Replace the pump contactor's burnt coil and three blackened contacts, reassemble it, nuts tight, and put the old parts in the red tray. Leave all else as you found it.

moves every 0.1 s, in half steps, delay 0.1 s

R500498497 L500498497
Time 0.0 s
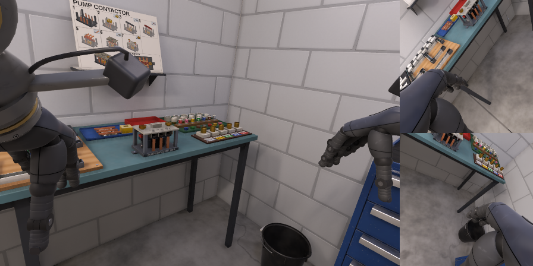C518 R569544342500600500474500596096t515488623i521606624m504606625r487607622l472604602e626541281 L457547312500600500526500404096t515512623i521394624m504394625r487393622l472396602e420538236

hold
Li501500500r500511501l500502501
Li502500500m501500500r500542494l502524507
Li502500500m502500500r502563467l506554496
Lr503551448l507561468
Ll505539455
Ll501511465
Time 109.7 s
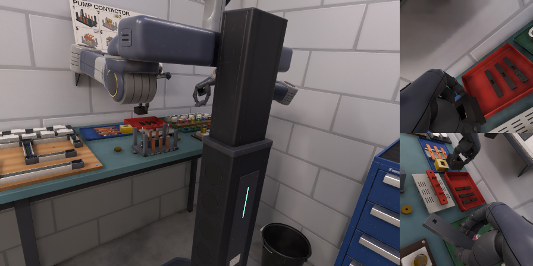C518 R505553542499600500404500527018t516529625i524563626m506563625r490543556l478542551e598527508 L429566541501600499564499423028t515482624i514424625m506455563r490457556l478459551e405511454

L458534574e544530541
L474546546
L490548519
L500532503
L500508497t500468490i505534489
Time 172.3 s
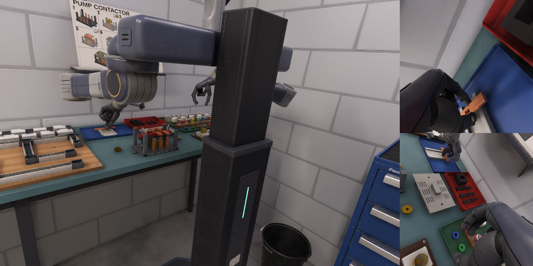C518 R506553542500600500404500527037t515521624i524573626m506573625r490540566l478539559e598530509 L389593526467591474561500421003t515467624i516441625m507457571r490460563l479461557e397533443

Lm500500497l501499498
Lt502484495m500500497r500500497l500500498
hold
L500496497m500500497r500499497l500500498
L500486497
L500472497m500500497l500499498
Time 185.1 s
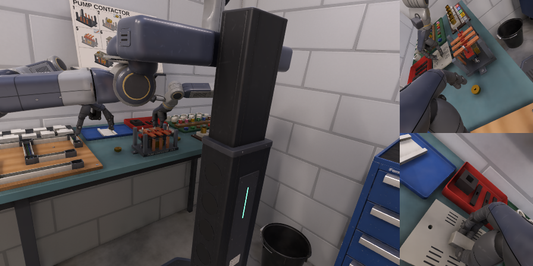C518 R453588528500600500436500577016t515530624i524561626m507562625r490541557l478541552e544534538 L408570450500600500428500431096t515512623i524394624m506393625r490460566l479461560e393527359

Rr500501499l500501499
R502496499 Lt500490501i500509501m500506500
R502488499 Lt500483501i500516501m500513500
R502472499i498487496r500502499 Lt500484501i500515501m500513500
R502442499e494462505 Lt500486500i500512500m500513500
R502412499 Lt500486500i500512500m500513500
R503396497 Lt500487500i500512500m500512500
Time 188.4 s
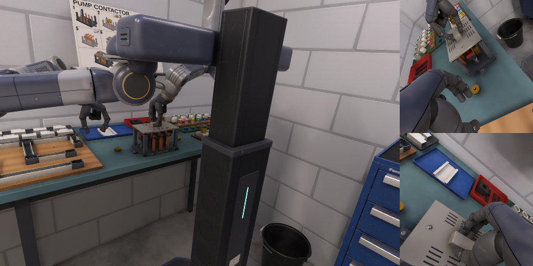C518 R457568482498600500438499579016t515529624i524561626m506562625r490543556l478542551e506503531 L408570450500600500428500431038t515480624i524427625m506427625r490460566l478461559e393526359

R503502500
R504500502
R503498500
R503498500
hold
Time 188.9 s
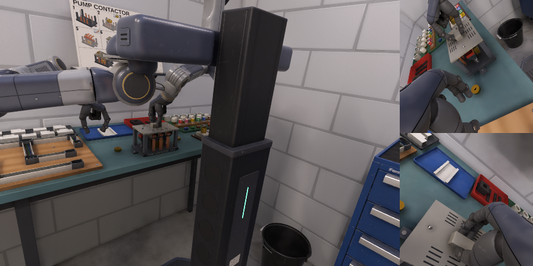C518 R457569482498600499438499579016t515529624i524561626m506562625r490543556l478542551e505503531 L408570450500600500428500431038t515480624i524427625m506427625r490460566l478461559e393527359

R503500500t503517495i498489496m500494497 L505496503
Rt501506499i499496499m500498499 L524488524
R503496500t500499500i500501500m500501500 L545482549
R503482500t500498500i500502500m500502500 L560484567e462476570
R504466502501498502500t500500499i500500499m499500500e514478501 L566496573498500501500
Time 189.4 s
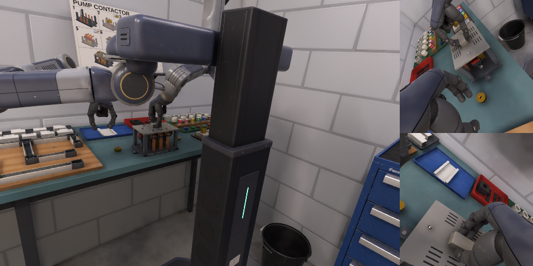C518 R457568482498600499438499579020t515527625i524562626m506563625r490543556l478542551e506503531 L416568460500600500428500431038t515480624i524427625m506427625r490460566l478461559e387524368

R511466509501486502500t500500499i500501500m500501500e542478514 L549540550
R516476518500472500500t500495500i500508500m500506500r500499502l500499501e573488526 L524584522
R520488523500466500500t500492500i500512500m500510500r500496504l501498505 L510590505
R522494526500464500500m500509500r500499505l500499503 L504570499
R521500527500464500500r500499503l501497504 L502538499
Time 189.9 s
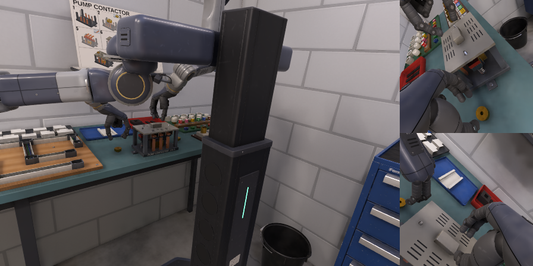C518 R461562487498600500421499562036t515521624i523572625m506572625r490541560l478540555e525501537 L422585467500600499428500431038t515480624i524427625m506427625r490460566l478461559e385530376

R521502527500464500500t500499500i500501500r500501504l501498503 L502512499
R522500526500462500500l501499504e609520504
R521500524500462500500r500501503e605520496
R519500525500464500500r500500502e597524490
R518500527500464500500l500500501e590524485
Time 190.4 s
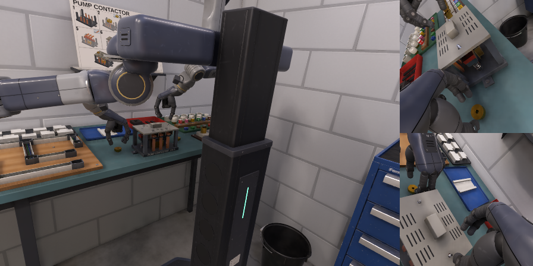C518 R466563494499600499406499534038t515520624i523574625m506574625r490542564l479539559e548505538 L422587467500600500428500431038t515480624i524427625m506427625r490460566l478461559e385531376

R519500528501462502500r500499501
R521500527501462502500
R521500524502462499500r500499501
R519500525502462499500
R519500525500462500500
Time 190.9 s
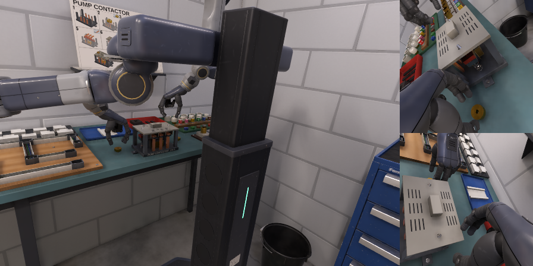C518 R472563502499600499400499496038t515520624i523573625m506574625r490540566l479539559e571514532 L422587467500600500428500431038t515480624i524427625m506427625r490460566l478461559e385531376

R519502525500462500500
R519502525503462500500
R519500525503462500500
R521500524502462499500e503524497
R521504524502464499500e502520499
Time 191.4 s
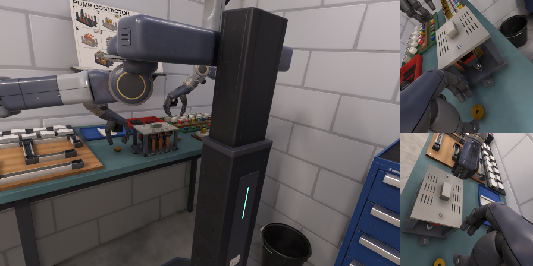C518 R476563509499600499406499465038t515520624i523573625m506574625r490540566l479539559e576522529 L422587467500600500428499431038t515480624i524427625m506427625r490460566l478461559e385531376

R519522525502466499500e497528500
R517544522502468499500e497536500
R510572512500480500500e496544495
R503590503500492500500e498550491
R502584499e499542490
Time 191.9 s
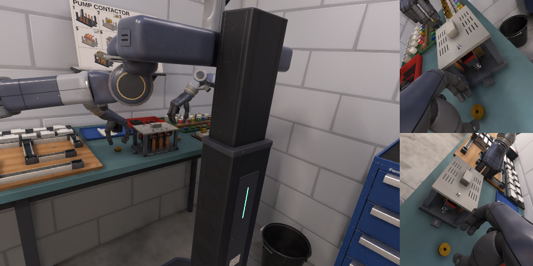C518 R480578514500600499418499443038t515520624i523573625m506574625r490540566l479539559e576534528 L422587467500600500428499431038t515480624i524427625m506427625r490460566l478461559e385531376

R502562499e501530492
R502534499
hold
hold
hold
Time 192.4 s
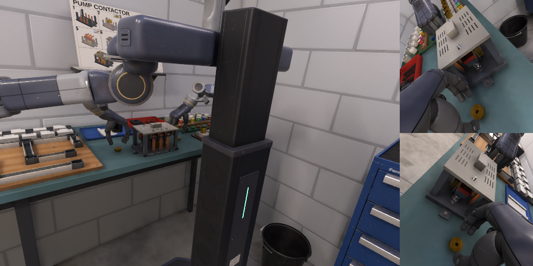C518 R480587514500600499418500442038t515520624i523573625m506574625r490540566l479539559e576538526 L422587467500600500428499431038t515480624i524427625m506427625r490460566l478461559e385531376

hold
hold
L500498497
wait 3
R500514497 L502516499
R499528498503500500500 L502534499502502499500
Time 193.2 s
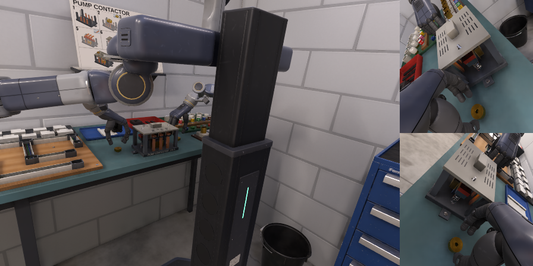C518 R480588514500600499418500442038t515520624i523573625m506574625r490540566l479539559e576539526 L422588466500600500428499431038t515480624i524427625m506427625r490460566l478461559e385532376

R499534498 L502538499
R500532497 L502532499500500500500
R502518499 L500518500
L502506499
hold
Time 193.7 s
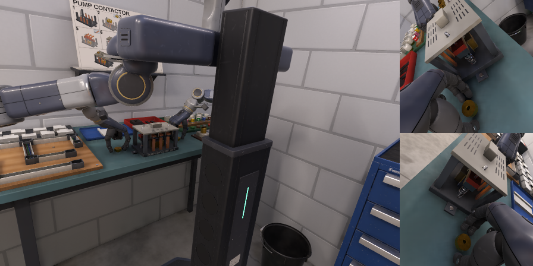C518 R480595514500600500418500442038t515520624i523573625m506574625r490540566l479539559e576542525 L422595467500600500427500431038t515480624i524427625m506427625r490460566l478461559e386537376

R502500499t500504500i500496500m500496500 Lt500496500i500504500m500504500
Rt500505500i500495500m500495500 Lt500495500i500505500
Ri500495500m500495500 Li500505500m500504500
Rt500504500i500495500m500495500 Lt500496500i500505500m500504500
Rt500503500i500495500m500495500 Lt500496500i500505500m500504500
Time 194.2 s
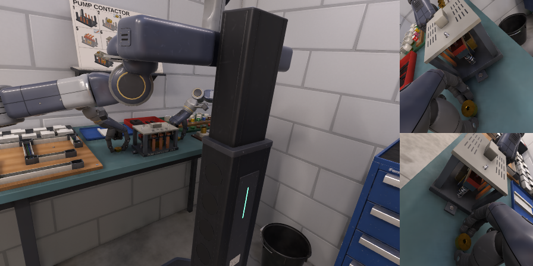C518 R480595514500600500418500442027t515525624i523568626m506568625r490540566l479539559e576542525 L422595466500600500427500431028t515475624i524432625m506431625r490460566l478461559e386537376

Rt500503500i500495500m500495500 Lt500496500i500505500m500504500
Rt500504500i500494500m500495500 Lt500496500i500506500m500504500
Rt500499500i500499500m501500500 Lt500501500i500501500m500504500
Rt501508498i500496498m500497498r500500499l500500499 Lm500505500
Rt502517495i499493497m500494497r500500497l501500497 Lt501491498i499505498m500502499r500500499
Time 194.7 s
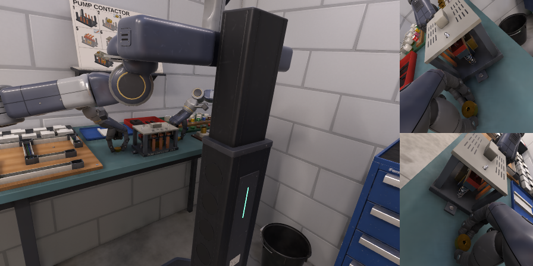C518 R480595514500600500418500442022t515526624i524563626m506564625r490540566l479539559e576542525 L422595467500600500427500431024t515475625i524436626m506437625r490460566l478461559e386537376

Rt502522493i498490497m499491496 Lt502481495i499509497m500504497r500500497l501499498
Rr500500497l501501497
Ri498489497m500490496r500500497l501500497 Li499509498m500505498r500500497l501499497
Rl500500498 Lm500506498r500500497
Rr500500497l500500498 Lr500500497l500500498
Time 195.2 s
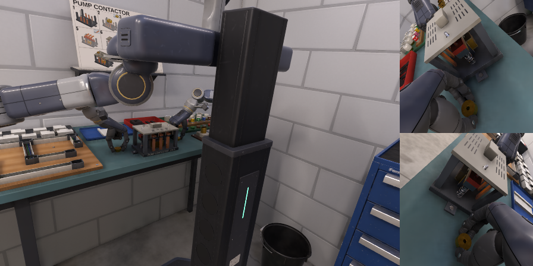C518 R480595514500600500418500442019t515529624i524563626m506563625r491540561l479539555e576542525 L422595467500600500427500431020t515472624i525437626m506436625r490460562l479460556e386537376

Lt501484495i498509497r500500497l500500498
Rr500501497l500501498 Lt501483495m500507498r500500497l500500498
R502496499 L502496499i498510497l500499498
R502484499 L502484499t502482495m500508497r500499497l500499498e495484504
R502466499r499501499l500501499 L502468499l500499498
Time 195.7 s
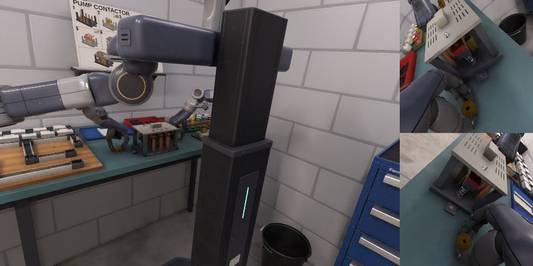C518 R480594514500600500418500442019t515529624i524563625m506563625r491541558l479540552e576542525 L422594466500600500427500431020t514471624i525437626m506436625r490460559l479459553e386537376

R502442499e499468511 L502444499l500499498
R500420497e497456515 L500420500t503480494i497511496r499499499
R500406497r500501499l500501499e497452515 L502406499t503479493i497512496m499509496
R499404493e495452515 L507404499r500499499
R491416471e479454518 L528416505r500498499
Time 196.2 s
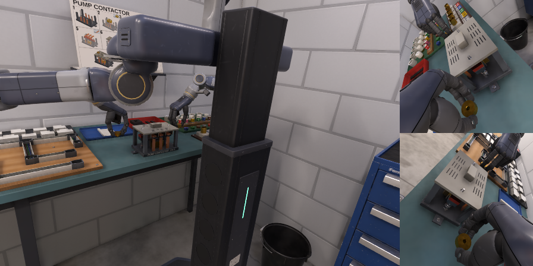C518 R479572514500600501418500443019t515529624i524563625m506563625r490542556l478542551e575530529 L423572467500600500427500431020t515471624i524437626m506437625r490458556l478458551e384524376

R480438446e473462521 L553436509
R470470426e454472524 L575470517
R465498417e447480525 L589496521
R469508424e447486522 L580506516
R477506443e462490517 L560506511
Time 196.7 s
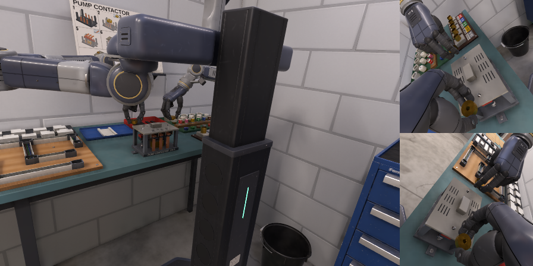C518 R471565495500600501418501442019t515529624i524563625m506563625r490542556l478542551e564523535 L442565471500600499427500432020t515471624i524437626m506437625r490457556l478458551e381515389

R490502467e475496508 L532504504
Re494500502
R502498499498498501500 L502498499
R502500499
L502500499
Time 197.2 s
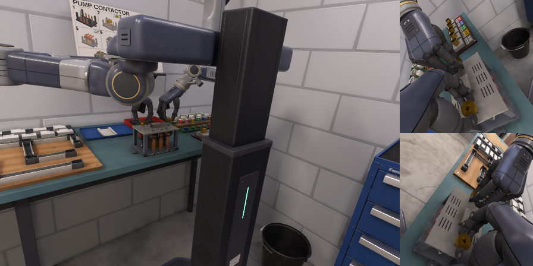C518 R470565491500600500419500442019t515529624i524563625m506563625r490542556l478542551e561522536 L446565472500600500427500431020t515471624i524437626m506437625r490457556l478458551e381514392

hold
hold
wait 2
R500500500 L502498499
hold
hold
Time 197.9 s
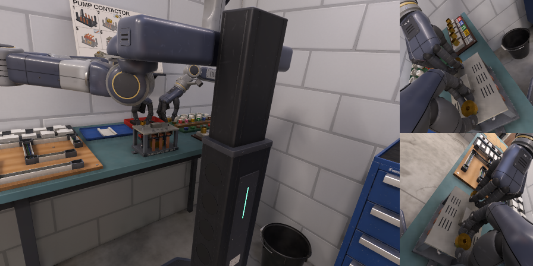C518 R470566492500600500419500442019t515529624i524563625m506563625r490542556l478542551e561523536 L446565472500600500427500431020t515471624i524437626m506437625r490457556l478458551e381515392

hold
R502504496 L502506499500498500500t501479494
R502510496502502499500 L502514499
R503514497 L503518497
R502516499500506500500 L502516499501506502500
R502512499500532500500 L500510497501532502500
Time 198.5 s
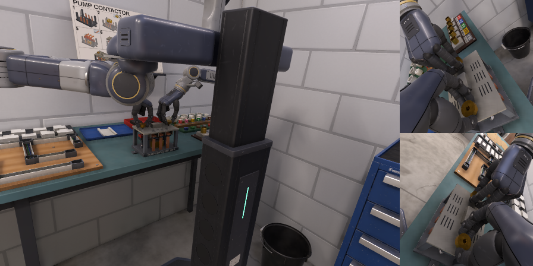C518 R470569491500600500417500444019t515528624i524563625m506563625r490542556l478542551e561524536 L446569472500600500427500432019t514471624i524437626m506437625r490457556l478458551e381517392

R502504499501560502500e517460496 L500504497500560500500e497536537
R503502497501572502500e507464496 L500504497500574500500
R503502497500576500500 L499502498500578500500
R503502497499578498500t505520494m499491497r500501499 L499502498498578501500e505520573
R503502497500580497500e428490520 L500504497498580501500
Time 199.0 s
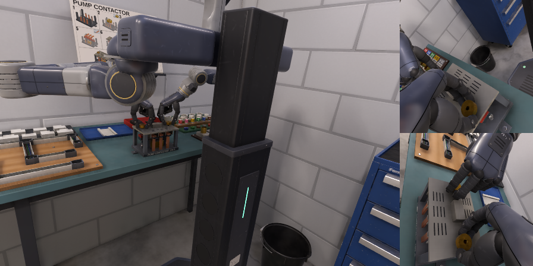C518 R470569491500600500400500504019t514529624i524562625m506564625r490543556l478542551e560516536 L446569472500600500401500490019t514471624i524437626m506437624r490457556l478458551e381524407

R503502497502582499500 L500502497500582500500
R502502499501588502500 L500502497500588500500e521500588
R502502499500594500500 L500502497498594501500
R502498496502580499500e357488491 L500500497498580501500e527490577
R502492496502544499500e421478489 L500494497500542500500
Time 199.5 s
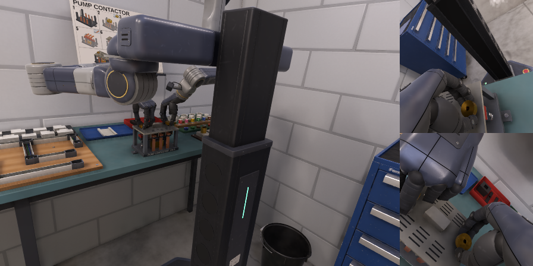C518 R470569492500600500432500574019t515529624i524563625m505563625r490543555l478542551e527514539 L446569472500600500422500563019t514471624i524437626m506437624r490457556l478458551e387524428

R502490496e476480494 L500490497
R502490496e497484497 L500492497500502500500
Re502490499
hold
hold
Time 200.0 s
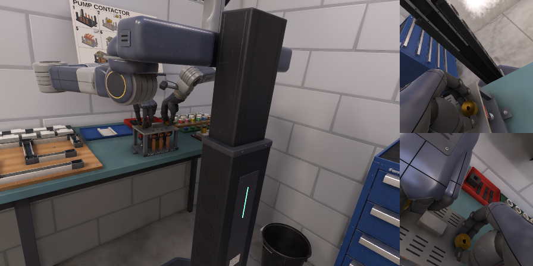C518 R470568491500600500437500577019t516529624i524564626m505564626r490543555l478542551e524511538 L446569472500600500426500567020t514471624i524436626m506436625r490457556l478458551e387524430

R502496499t501510498i499493498m500494498 Lt501489497i499507498m500505498
R502498499t500501500i500499500m500499500 L500496497t500499500i500501500m500501500
Rt500499500i500502500m500502500 L502498499t500501500i500499500m500499500
R500498500t500498500i500503500m500503500 L499498498t500502500i500497500m500497500
R492498509t500497499i500504499m500504499 L490498506t500503499i500496499m500496499
R485498516t500496500i500505500m500505500r500499502l500499501 L478498511t500504500i500494500m500495500r500501502l500501501
